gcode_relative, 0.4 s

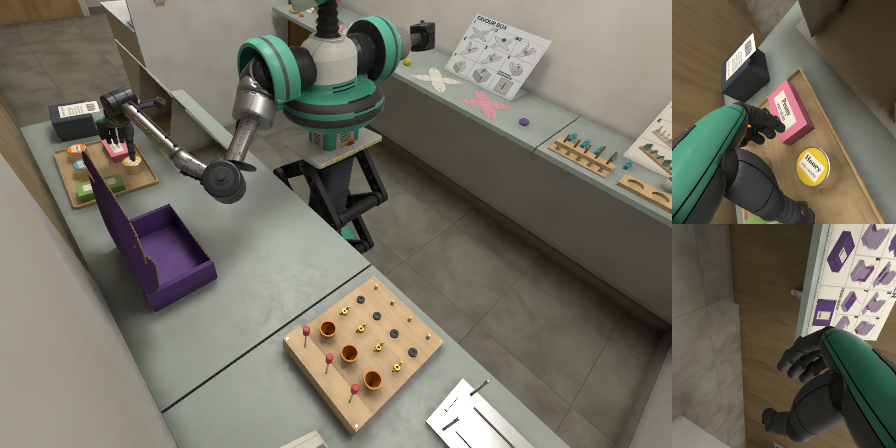R 437 -189 907, 80 12 -59, -25 95 -16, 44, tips 15 17 124, 21 76 125, 4 76 126, -13 77 121, -28 79 109. L 309 545 911, -1 14 -99, -100 0 1, 90, tips 15 5 124, 21 -99 125, 4 -99 125, -13 -100 122, -28 -100 105. Base. Camera -715 704 1574, 45 -51 -73, -66 -74 11

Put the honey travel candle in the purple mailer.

T1 G91 G1 X0.0 Y0.0 Z0.0 A0.0 B0.0 C0.0 S44.4
T2 G91 G1 X0.2 Y-0.1 Z-10.0 A0.0 B0.0 C0.0 S81.5
T2 M100 (thumb) 0.0 -6.0 0.0
T2 M100 (index) 0.0 6.0 0.0
T2 M100 (middle) 0.0 7.2 0.0
T2 M100 (ring) 0.0 5.2 0.0
T2 M100 (little) 0.7 3.8 2.3
